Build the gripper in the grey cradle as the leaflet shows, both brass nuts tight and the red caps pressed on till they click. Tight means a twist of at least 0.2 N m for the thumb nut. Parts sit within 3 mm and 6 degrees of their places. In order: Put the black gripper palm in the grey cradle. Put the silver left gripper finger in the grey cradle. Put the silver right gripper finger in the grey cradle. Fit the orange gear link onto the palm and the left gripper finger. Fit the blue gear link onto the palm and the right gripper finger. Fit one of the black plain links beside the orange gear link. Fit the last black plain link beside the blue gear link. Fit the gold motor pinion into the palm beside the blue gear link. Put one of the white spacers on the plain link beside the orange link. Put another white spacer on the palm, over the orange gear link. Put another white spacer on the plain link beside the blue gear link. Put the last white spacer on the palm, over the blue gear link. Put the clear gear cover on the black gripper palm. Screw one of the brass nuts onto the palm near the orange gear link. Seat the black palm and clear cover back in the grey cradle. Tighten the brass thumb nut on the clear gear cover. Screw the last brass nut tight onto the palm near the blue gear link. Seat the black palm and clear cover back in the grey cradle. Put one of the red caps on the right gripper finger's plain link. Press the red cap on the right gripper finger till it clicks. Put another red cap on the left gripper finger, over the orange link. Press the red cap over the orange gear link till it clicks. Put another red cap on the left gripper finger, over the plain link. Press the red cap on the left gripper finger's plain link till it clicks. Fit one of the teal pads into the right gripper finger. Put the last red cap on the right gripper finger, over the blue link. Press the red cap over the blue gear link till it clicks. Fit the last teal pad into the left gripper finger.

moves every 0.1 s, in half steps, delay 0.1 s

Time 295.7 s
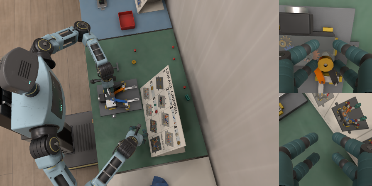C569 R494815321524582552590500457020t519482631i519518631m481518631r481482631e426783239 L447827390491600498481500598017t519517631i519484631m481481631r481521631e412780456

L500500518500618500500t500494497i500513495m500513495r500483495
L503500520500642500500t500491495i500517492m500519492r500478491
L507498519500654500500i500513494r500481492
L511498518500660500500t500496498r500481492
L514498515500662500500i500505498
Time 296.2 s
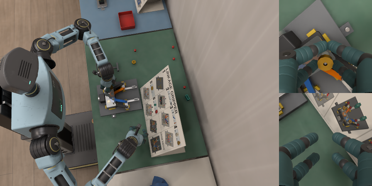C569 R494815321524582552590500457020t519482631i519518631m481518631r481482631e426783239 L448827393493600504554501584000t519509627i519497626m481482630r481517630e414776457

L517498510500662500500
L518498508500660498500
L519498503500660498500
L520498497500660498500
L519498493501662498500e509472504
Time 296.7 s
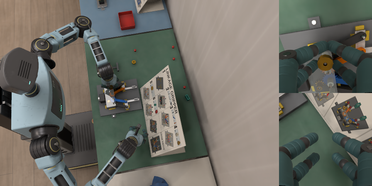C569 R494815320524582552590500457020t519482631i519518631m481518631r481482631e426783239 L451827395499600508600501501000t519509627i519497626m481482630r481517630e415772458

L516498490500662498500
L510498483500662500500t500497499
L502498475500664500500
L490498469500664502500t500495499i500506497m500518493r500478491
L478498468500666502500i500507497r500479492
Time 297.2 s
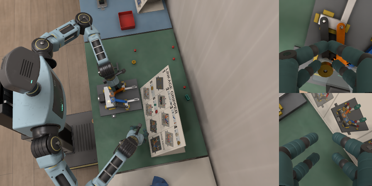C569 R494816321524582552590501457020t519482631i519518631m481518631r481482631e426783239 L458827394509600504537500407000t519509627i519497626m481487629r481518631e417767459

L465502474501666504500t500494499
L462504480500666502500t500506503i500489505m500490505r500508505
L468506487499664502500m500490505
L471510491499662502500m500489505r500514506e502484501
L470512497499662502500r500517507
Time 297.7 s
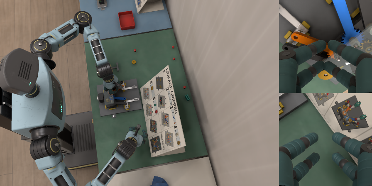C569 R493815320525582552590500457020t519482631i519518631m481518631r481482631e426783238 L456826388508600496441501419001t519511629i519493628m481492628r481504626e418764459

L466512502500662502500m500498501r500518508
L461512508500664502500t499513505m500501500r500519508
L459512516503656503500t499517507i500499500r500520507
L471510524503614503500t499517507r500522506
L477514524503568503500t500515505i500511497r500524505
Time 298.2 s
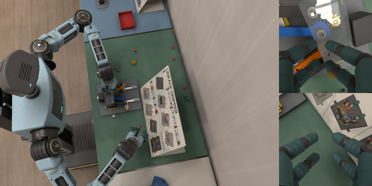C569 R494816319524582552590501457020t519482631i519518631m481518631r481482631e426783239 L452826384500600490403502525016t519508628i519476633m481484632r481506629e418760460

Lt500513504i500522495r500525505
Lt500501501i500516496m500505498r500505502
L487518524t500492498i500523494m500512496r500495499
Lt500486495i500531491m500518492r500488495
Lt500487495i500536491m500518492r500488494
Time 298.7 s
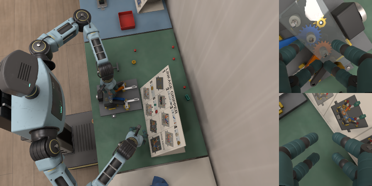C569 R493815320524582552590501457020t519482631i519518631m481518631r481482631e427783239 L450825385496599490413501550038t519515631i519461633m481488630r481503628e418760460

Li500537491
Lt500495498
Lt500504501i500531493m500509495r500497497
Lt500515504i500521497m500495500r500511502
Lt500522505i500514498m500486501r500521503
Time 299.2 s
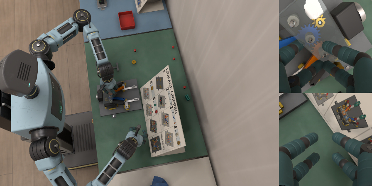C569 R493816320524582552590501457020t519482631i519518631m481518631r481482631e427783239 L450825385496599490413501550025t519503626i519462632m481490630r481503628e418760460

Lt500521505m500484502r500524504
Lt500519504i500516498m500486502r500527504
Lt500514503i500518498m500494501r500531505
Lt500509501i500519498r500534505
Lt500502499i500507499m500502499r500519506
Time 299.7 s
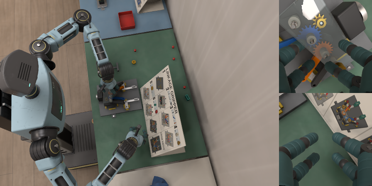C569 R494816320524582552590501457020t519482631i519518631m481518631r481482631e427783239 L450825385495599490414501551049t519529632i519464632m481474631r481507626e418760460

Lt500492498i500508499m500508498r500505504
L489516523506500501500t500484497i500517497m500517495r500495500
L493522531506484501500t500479494i500529493m500526490r500487495
L498530535509460502500t500501501i500514500m500494502r500523506
L506530534509420502500t500508503i500517500m500486504r500529506
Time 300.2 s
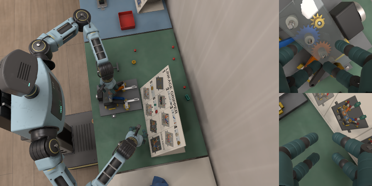C569 R493815320525582552590500457020t519482631i519518631m481518631r481482631e427783239 L449825385495599490413501549041t519519629i519461631m481487628r481503626e418760460

L510530531506382501500t500513504i500519500m500484504r500534506
L498502509498500500500t500511503i500519499m500491502r500539506
L494500510498524499500t500507502i500516498m500498500r500544506
Lr500546506
Lr500547505
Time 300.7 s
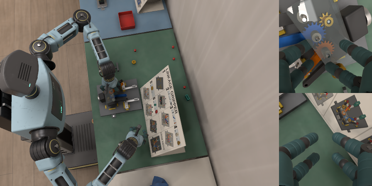C569 R494816320524582552590501457020t519482631i519518631m481518631r481482631e427783239 L452825386496599488403499525039t519529632i519474632m481473632r481508625e417761460

Lt500499501r500549504
Lt500497500i500510497r500551503
Lt500495499i500509497r500553502
Lr500556501
Lt500495499i500508497r500556501
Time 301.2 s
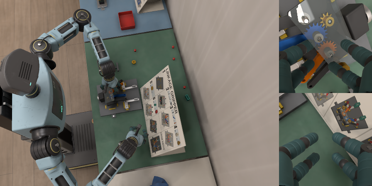C569 R494816320524582552590501457020t519482631i519518631m481518631r481482631e427783239 L452825386497599487404501529038t519530632i519476632m481474631r481512625e417761460

L486510510505500503500t500495499r500557500
L485514508505500503500i500505498
L485514506507500502500i500504498
L484514504507502504500
L484516502509504504500i500503499
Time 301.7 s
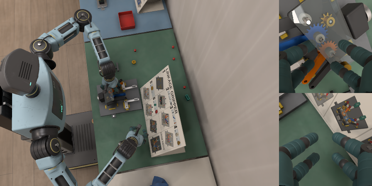C569 R494816320524582552590501457020t519482631i519518631m481518631r481482631e427783239 L453824386496599489405500530032t519526631i519478630m481474631r481516626e418760460

L484516500511506503500t500497499i500502499
L484520500511506503500t500497499i500500501
L483520498512506505500i500499501
L483520498512504505500i500498501
L484520500509504504500t500498500i500497501
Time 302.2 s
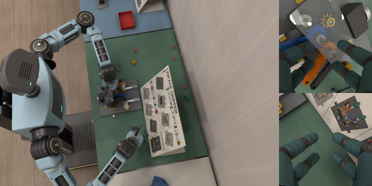C569 R494816320524582552590501457020t519482631i519518631m481518631r481482631e426783239 L453825384494600497406496534029t519525631i519480630m481474631r481518627e422760456

L484518500509504504500i500496501
L482518500507504502500i500495502
L482518500507504502500t500499501i500494502
L480516501i500493502
Lt500500501i500493502
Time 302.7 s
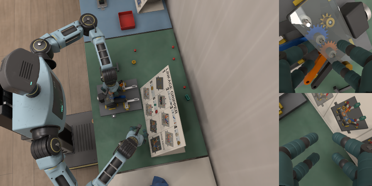C569 R494816320524582552590501457020t519482631i519518631m481518631r481482631e426783239 L453825384492600502408492537029t519524630i519479630m481474631r481519627e426760452

Li500492502
Li500491502
hold
Lt500501501i500490502
Li500489502
hold
Lt500502502i500488503
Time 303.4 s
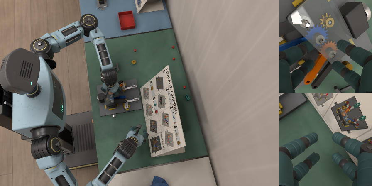C569 R494816320524582552590501457020t519482631i519518631m481518631r481482631e426783238 L453825383492600502408492538030t519524630i519478630m481474631r481519628e426760452

hold
Li500487503r500551498
L481514505504496501500i500487502
Lt500503501i500487502
L480512503505496503500i500486502
L480512501505496505500
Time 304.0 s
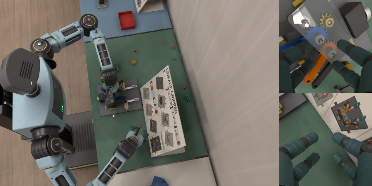C569 R494816320524582552590501457020t519482631i519518631m481518631r481482631e426783238 L453825383492600503408492539032t519525631i519476631m481474631r481518628e426760452

L482510500508496506500i500486502
L483506498508496508500i500485502
L483504498510494508500
L485500496511494510500
L486498495511494512500t500499499i500484502
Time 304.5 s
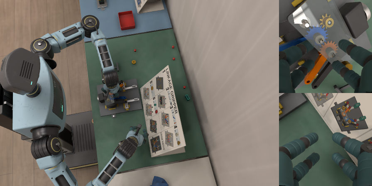C569 R494816320524582552590501457020t519482631i519518631m481518631r481482631e426783238 L453826383489599506408488538034t519527632i519476631m481474631r481519628e428760449

L486498495509496512500
L487500497509496510500
Li500504499r500504500
Li500511499r500471504
Li500511498r500463503
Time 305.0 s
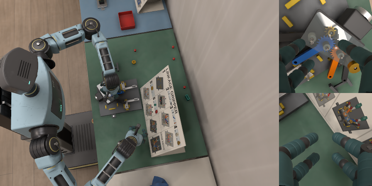C569 R493815321525582552590500457020t519482631i519518631m481518631r481482631e426783239 L451825382483598512409480535047t519526631i519463633m481474631r481564628e431760445

Li500507499r500471501
Li500504499r500484499
hold
hold
L498500500
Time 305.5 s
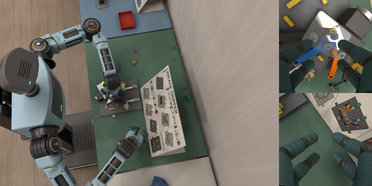C569 R494815320524582552590500457020t519482631i519518631m481518631r481482631e426783239 L452825382483598512408480535037t519526631i519473631m481474631r481526631e432760445

Li500503500
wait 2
L498494500
L500486500i500503499
L502476500
L502468501i500501499
L503464503i500499500
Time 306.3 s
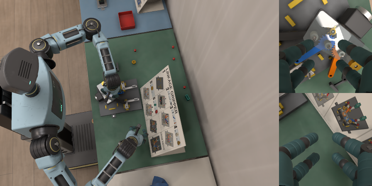C569 R494815320524582552590500457020t519482631i519518631m481518631r481482631e426783239 L452824382483598512408480535034t519526631i519476631m481474631r481526631e432760445

L503466505
L503476503
L501486504
hold
hold
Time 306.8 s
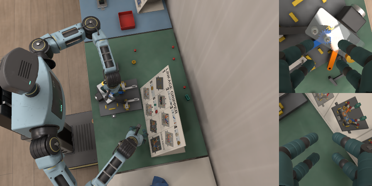C569 R494815320524582552590500457020t519482631i519518631m481518631r481482631e426783239 L453818382483598512408480535035t519526631i519475631m481474631r481526631e432757445

hold
hold
L499500502498490499500t500512500i500487500m500488500r500512500
L499500502496478499500
L501500506491456498500
L502498508489436497500
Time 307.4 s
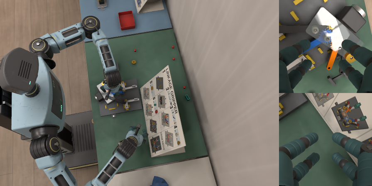C569 R494815320524582552590500457020t519482631i519518631m481518631r481482631e426783239 L453818382483598511408480533046t519532631i519470631m481469631r481530632e431757446

L503498512486410493500e462504546
L503498514485392489500e452504555
L504498516484378485500e444500559
L504498516486374483500
L503496514487372481500
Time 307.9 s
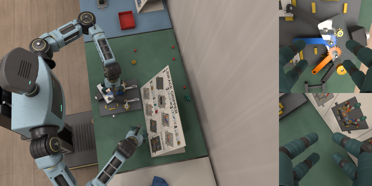C569 R494815320524582552590500457020t519482631i519518631m481518631r481482631e426783239 L454818384487599492404486474059t519538631i519462631m481462631r481537631e424758455

L503496512491370480500
L502496510494370477500
L502498510499370478500
L502498508503372477500
L504498507505374478500
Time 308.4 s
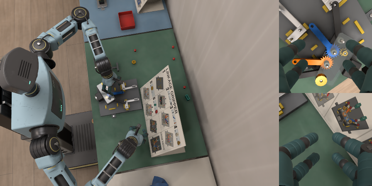C569 R494815321524582552590500457020t519482631i519518631m481518631r481482631e426783239 L456817386513598487458494409059t519538631i519462631m481462631r481537631e416759462

L505496505507386480500
L505496505508400484500
L503498503509424487500
L500498502506446492500
L500498502505470495500
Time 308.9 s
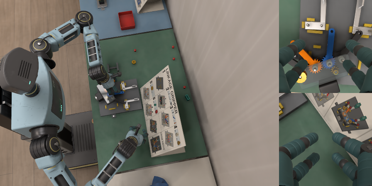C569 R494815321524582552590500457020t519482631i519518631m481518631r481482631e427783239 L458817388527596506526499403059t519538631i519462631m481462631r481537631e421762457

hold
L498500500
hold
hold
hold
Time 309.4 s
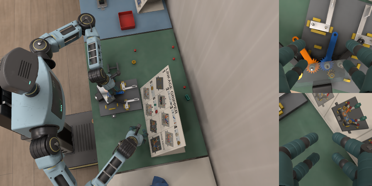C569 R494815321524582552590500457020t519482631i519518631m481518631r481482631e426783239 L458817388528595514543500410059t519538631i519462631m481462631r481537631e423763454

R493500506498506500500t500494500i500507500m500506500r500493500 L509498502496504507500
R487500514496514501500t500482500i500519500m500518500r500481500 L522500505492508518500
R476500527493528504500t500471500i500529500m500529500r500471500 L549502509486516536500
R464500540487544507500t500468500i500535500m500535500r500465500 L573504513480526552500
R450502557484560512500t500476500 L592504513476530563500
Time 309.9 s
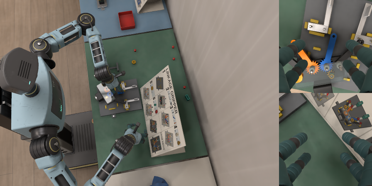C569 R491816323528584547586500449062t519460632i519538632m481538632r481462632e427784239 L462817389517598509538502407059t519538631i519462631m481462631r481537631e423762455

R439502572483574514500 L597502511475532568500
R428502585483582516500 L580500507479528557500
R422500593484586518500e570554635 L557500505483520541500
R415498599487588522500e579530645 L530498503489512523500
R413498599489588523500e582506649
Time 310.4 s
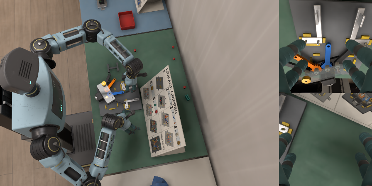C569 R479817337535592521549501413101t519441631i519559632m481558631r481442631e436794256 L478818390477597496520501402059t519538631i519462631m481462631r481537631e432762444

R413500599491588523500e575488646
R415500599494588524500e574462636
R417502597496588526500e566448628
R418502594500588527500e551448617
R418504592505588528500e529462608 L498500499
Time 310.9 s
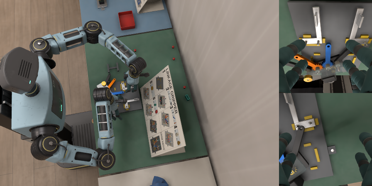C569 R462818357524597498491500400101t519441631i519559632m481558631r481441631e451791284 L479818390475597495518499402059t519538631i519462631m481462631r481537631e433762442

R418504592509588527500e514470598
R419504590512588526500e506472583
R424504584514586525500e505472565
R435502571517578520500e507472546
R446502558517568519500e509474529
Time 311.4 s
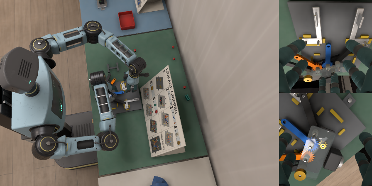C569 R447819374505600495437499423101t519441631i519559632m481558631r481441631e455784303 L478818390475597495518499402059t519538631i519462631m481462631r481537631e433762442

R461502542514554513500e508478517
R472500527511538510500e506484507
R483500516508522506500e504490501
hold
hold
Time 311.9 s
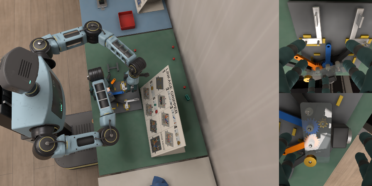C569 R440819382498600501416499445101t519441631i519559632m481558631r481441631e456780308 L478818390475597495518499402059t519538631i519462631m481462631r481537631e433762442

hold
R498498499
hold
hold
hold
L500498498
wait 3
R498508499502500501500
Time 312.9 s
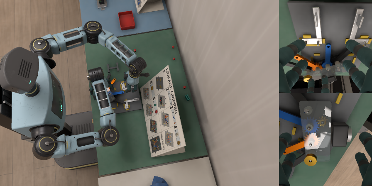C569 R440819382497600502416499446101t519441631i519559632m481558631r481441631e456780308 L479818390475597495518499402059t519538631i519462631m481462631r481537631e433762442

R497518497e504496491
R499530496e507492488
R499536496502500500500e507494486
R499538496
R500534498502500500500
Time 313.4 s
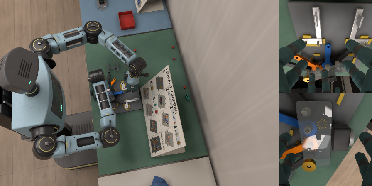C569 R440824382497600503416499446101t519441631i519559632m481558631r481441631e457779306 L479818390475597495518499402059t519538631i519462631m481462631r481537631e433762442

R500530498
R498524499
R498518499
R498512499
hold
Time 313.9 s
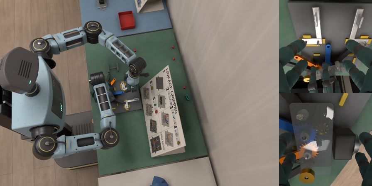C569 R440829382497600504416499446101t519441631i519559632m481558631r481441631e456781305 L479818390475597495518499402059t519538631i519462631m481462631r481537631e433762442

hold
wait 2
Rt500511500i500489500r500512500
R500498500
Rt500510500i500490500r500511500
Rt500501500i500496501m500490502r500505501
